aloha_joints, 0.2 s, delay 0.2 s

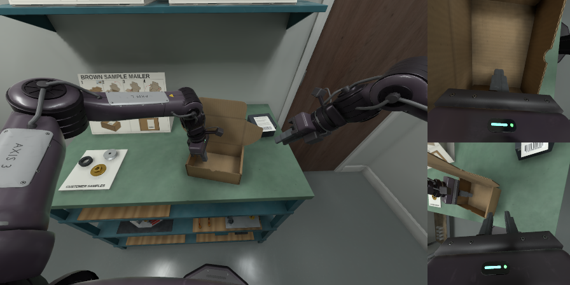R joints 110 64 -97 109 -65 19 -50, 518 -185 210, 25 47 -85, 27 -87 -40, 25. L joints 101 24 -115 82 -63 19 -126, 546 86 46, -3 -17 -98, -100 10 1, 0. Torso joints 744. Base. Head 6 46. Camera 138 5 576, 69 7 -72, 10 -100 0
[1.765, 0.422, -2.002, 1.430, -1.102, 0.331, -2.191, 0.00, 1.913, 1.117, -1.689, 1.911, -1.140, 0.331, -0.872, 0.23, 0.744, 0.000, 0.000, 0.000, 0.099, 0.801]

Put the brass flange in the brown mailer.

[1.722, 0.413, -2.019, 1.399, -1.065, 0.306, -2.208, 0.00, 1.913, 1.118, -1.689, 1.910, -1.139, 0.332, -0.873, 0.23, 0.744, 0.000, 0.000, 0.000, 0.099, 0.801]
